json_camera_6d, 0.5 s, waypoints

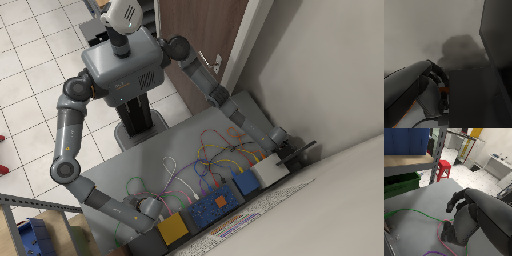R -277 376 1138, -15 56 81, -84 -51 20, 10, tips 17 28 107, 26 65 109, 6 44 75, -13 40 66. L 492 106 1398, 4 67 74, -56 63 -54, 0, tips 8 -38 105, 25 -56 110, 6 -45 63, -14 -43 57. Base. Camera 1342, 7 -35 -93
{"right": {"position": [-0.277, 0.376, 1.138], "rotation": [-0.525, 0.649, -0.551, -0.837, -0.511, 0.196], "gripper": 0.010, "thumb": [0.017, 0.028, 0.107], "index": [0.026, 0.065, 0.109], "middle": [0.006, 0.044, 0.075], "ring": [-0.013, 0.040, 0.066]}, "left": {"position": [0.492, 0.106, 1.398], "rotation": [0.827, 0.393, -0.401, -0.561, 0.625, -0.543], "gripper": 0.000, "thumb": [0.008, -0.038, 0.105], "index": [0.025, -0.056, 0.110], "middle": [0.006, -0.045, 0.063], "ring": [-0.014, -0.043, 0.057]}, "base": [0.000, 0.000, 0.000]}

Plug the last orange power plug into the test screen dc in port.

{"right": {"position": [-0.277, 0.378, 1.139], "rotation": [-0.525, 0.650, -0.549, -0.837, -0.511, 0.194], "gripper": 0.010, "thumb": [0.017, 0.028, 0.108], "index": [0.025, 0.065, 0.108], "middle": [0.006, 0.044, 0.075], "ring": [-0.013, 0.041, 0.066]}, "left": {"position": [0.491, 0.109, 1.395], "rotation": [0.822, 0.395, -0.410, -0.568, 0.619, -0.542], "gripper": 0.000, "thumb": [0.008, -0.036, 0.106], "index": [0.025, -0.057, 0.110], "middle": [0.006, -0.046, 0.062], "ring": [-0.014, -0.043, 0.057]}, "base": [0.000, 0.000, -0.003]}
